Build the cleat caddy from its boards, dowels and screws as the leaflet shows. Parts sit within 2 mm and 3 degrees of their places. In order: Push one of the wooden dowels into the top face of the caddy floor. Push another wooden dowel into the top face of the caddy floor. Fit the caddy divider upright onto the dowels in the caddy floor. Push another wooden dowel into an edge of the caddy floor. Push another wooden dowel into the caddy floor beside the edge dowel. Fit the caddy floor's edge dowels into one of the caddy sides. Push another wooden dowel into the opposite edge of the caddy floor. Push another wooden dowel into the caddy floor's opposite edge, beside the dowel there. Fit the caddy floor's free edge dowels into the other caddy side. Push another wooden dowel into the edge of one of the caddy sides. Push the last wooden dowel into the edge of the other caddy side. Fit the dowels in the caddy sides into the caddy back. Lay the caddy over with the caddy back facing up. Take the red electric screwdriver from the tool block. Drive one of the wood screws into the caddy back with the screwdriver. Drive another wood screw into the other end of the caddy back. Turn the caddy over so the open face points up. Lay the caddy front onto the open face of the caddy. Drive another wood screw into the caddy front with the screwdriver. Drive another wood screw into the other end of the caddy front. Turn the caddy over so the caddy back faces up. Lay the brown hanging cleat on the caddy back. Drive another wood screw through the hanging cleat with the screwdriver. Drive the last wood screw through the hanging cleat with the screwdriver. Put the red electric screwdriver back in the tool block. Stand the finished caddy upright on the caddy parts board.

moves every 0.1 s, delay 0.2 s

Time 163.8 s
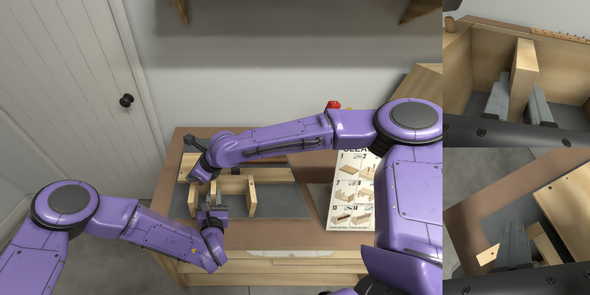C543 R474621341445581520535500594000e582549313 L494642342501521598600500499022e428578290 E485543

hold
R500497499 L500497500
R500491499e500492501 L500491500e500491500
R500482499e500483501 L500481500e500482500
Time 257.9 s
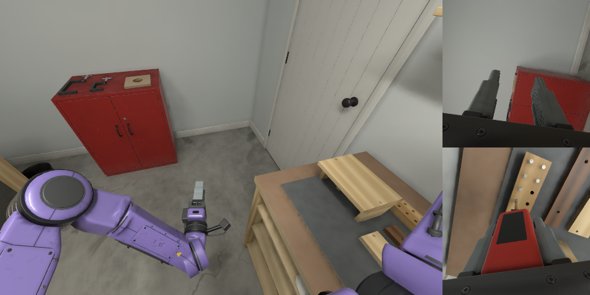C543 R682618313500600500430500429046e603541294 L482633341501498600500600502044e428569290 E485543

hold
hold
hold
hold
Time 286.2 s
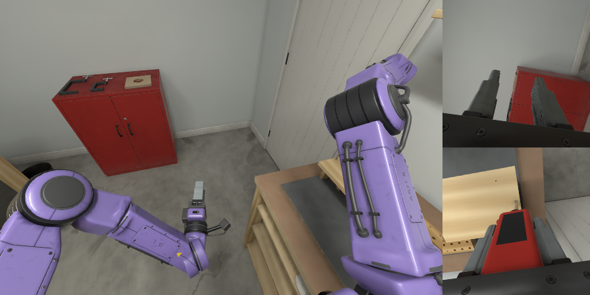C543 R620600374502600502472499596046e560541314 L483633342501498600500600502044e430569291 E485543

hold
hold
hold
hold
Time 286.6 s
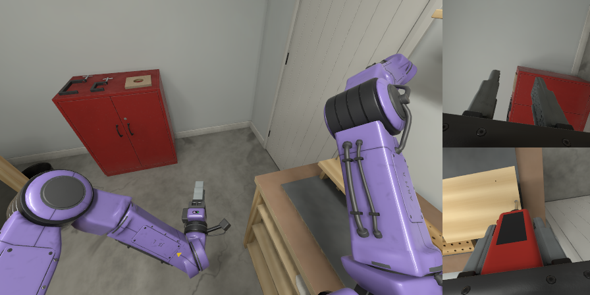C543 R620600374502600502473499596046e560541314 L483633342501498600500600502044e430569291 E485543

hold
hold
hold
hold
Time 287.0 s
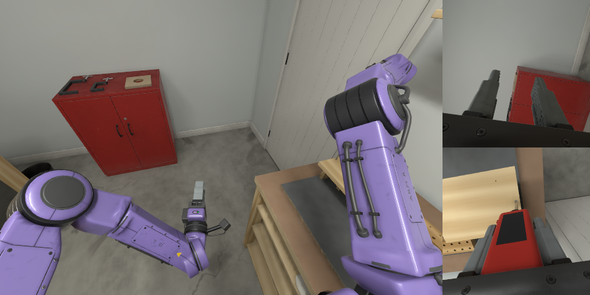C543 R620600374502600502472499596046e560541314 L483633342501497600500600503044e430569291 E485543

hold
hold
hold
R502502501
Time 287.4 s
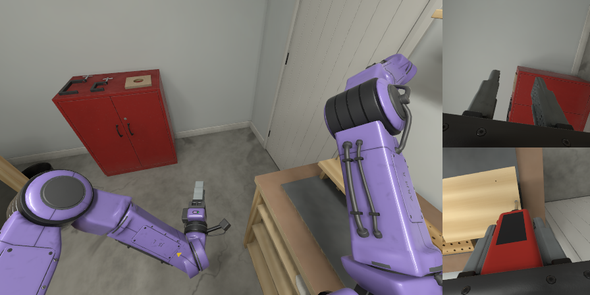C543 R620600374502600502472499596046e560541314 L483633342501497600500600503044e430569291 E485543

R502485501
R503461501
R503442496498500501500
R501452481495491500500e508484489
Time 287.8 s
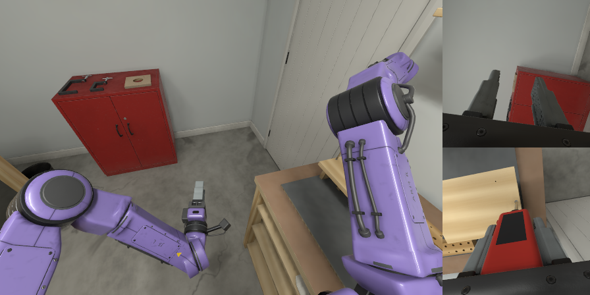C543 R619597373500600499474501597046e561539311 L482633341501498600500600502044e428569289 E485543

R498480465490482502500e500490494
R491513460485471509500e498499500
R484534462482464517500
R475540465482459524500
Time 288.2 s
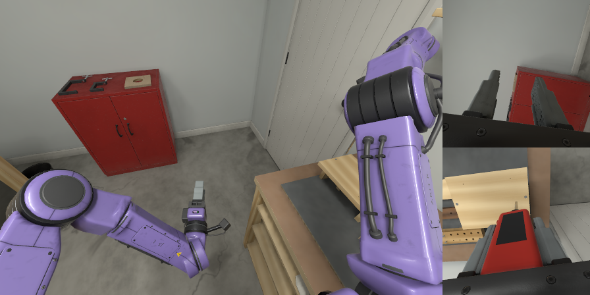C543 R619587366499600492460507591046e563535310 L483633342501498600500600502044e429569291 E485543

R467538464484456528500
R461530464487455531500
R457525465490455533500e502501501
R456519468493455535500e502500500
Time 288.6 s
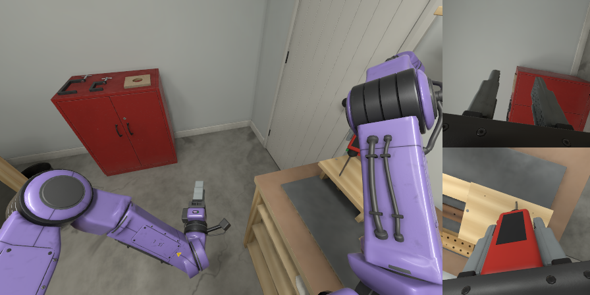C543 R610599354481593469422505562046e564536309 L482633341501498600500600502044e428569290 E485543

R457515471495455537500e502499499
R457509472497456539500e504497497
R457504472499456541500e504495496
R457499471501457542500
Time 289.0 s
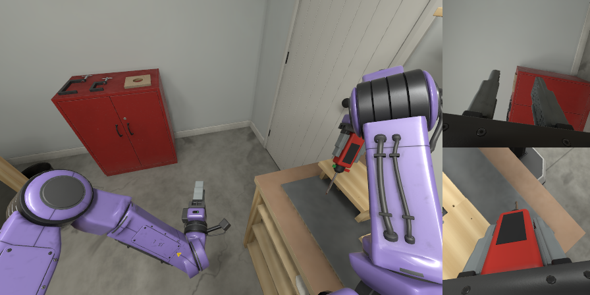C543 R595605344466578448406468513046e565535309 L482633341501498600500600502044e429569290 E485543

R458496471503457543500
R460493473504458544500
R463490474505458544500e503490491
R466488475506458545500e503489490
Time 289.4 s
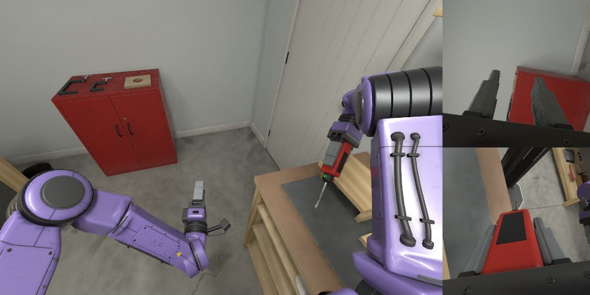C543 R584604336461565435428434477046e566533307 L483633341501498600500600502044e429569290 E485543

R468486476507458545500e503488489
R470484477508459546500e506487488
R473484478508461544500e507487487
R481488484506472533500e506491490
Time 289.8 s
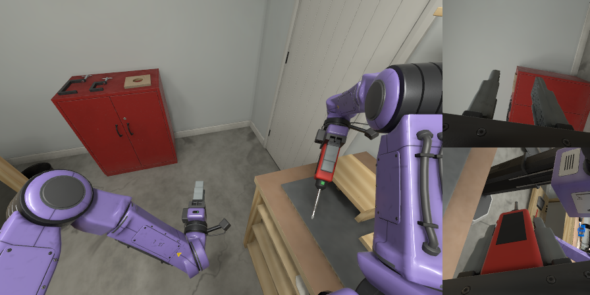C543 R573601329466553422484415450046e567529304 L483633341501498600500600502044e429569290 E485543

hold
hold
hold
R499499499500499501500
